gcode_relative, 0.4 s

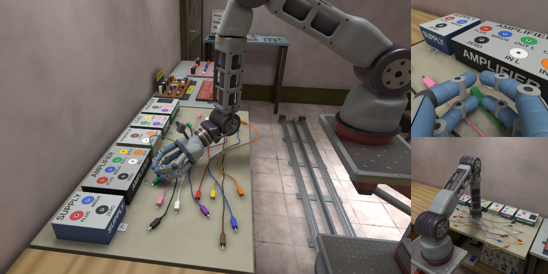R 857 158 35, 71 55 -44, 61 -79 0, 3, tips 18 -11 145, 18 8 145, -18 10 146, -18 -9 146. Base. Camera 659 776 514, 9 -86 -49, -99 -11 2

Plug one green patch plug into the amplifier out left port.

G91 G1 X-0.5 Y0.6 Z0.3 A0.0 B0.0 C0.0 S14.8
M100 (thumb) 0.0 -1.7 0.5
M100 (index) 0.0 2.1 0.5
M100 (middle) 0.0 3.2 0.3
M100 (ring) 0.0 -4.2 0.8
